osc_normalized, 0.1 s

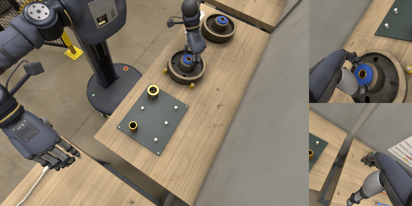R 462 -440 1112, 0 0 -100, 100 0 0, 96, tips 15 -12 123, 21 106 124, 4 106 125, -13 107 122, -28 104 102. L 490 177 937, 0 0 -100, -94 34 0, 51, tips 15 -13 124, 24 -80 125, 7 -79 125, -10 -42 56, -22 -42 51. Camera 689 -343 1581, -23 32 -92, 74 67 5

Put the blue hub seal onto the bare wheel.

[0.000, 0.000, 0.000, 0.000, 0.000, 0.000, -1.00, 0.000, 0.000, 0.000, 0.000, 0.000, 0.000, 0.000, 0.000, 0.000, 0.000, 0.000, 0.000, 0.000, 0.000, 0.000, 0.001, 0.000, -0.003, 0.000, 0.000, 0.000, -0.12, 0.000, 0.009, 0.000, 0.000, -0.015, 0.001, 0.000, -0.014, 0.000, 0.000, 0.000, 0.000, 0.000, 0.000, 0.000]
